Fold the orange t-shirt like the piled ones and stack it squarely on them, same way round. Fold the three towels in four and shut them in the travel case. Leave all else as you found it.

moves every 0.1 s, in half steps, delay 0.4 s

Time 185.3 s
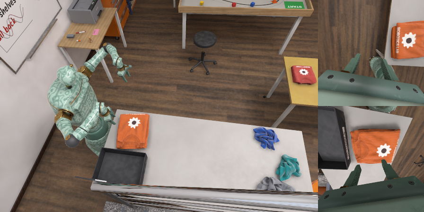C558 R379857445521598504482500598060e328808381 L397858551519598493467500406060e352819617

B488541500
B488540500
B489536500
B491528500
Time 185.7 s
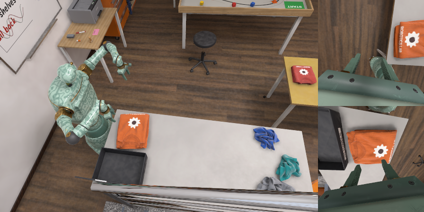C558 R378858453521598504482500598060e327808390 L396858559519598493467500406060e351819625

B494519500
B498508499
B500503496
B500504491
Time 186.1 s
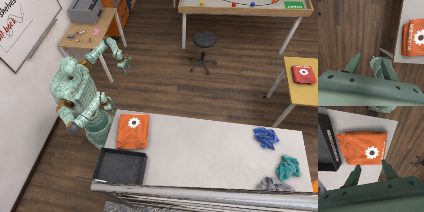C558 R376858471521598504482500598060e325808407 L394858577519598493467500406060e349819643

B500508484
B501512476
B501516469
B500520463
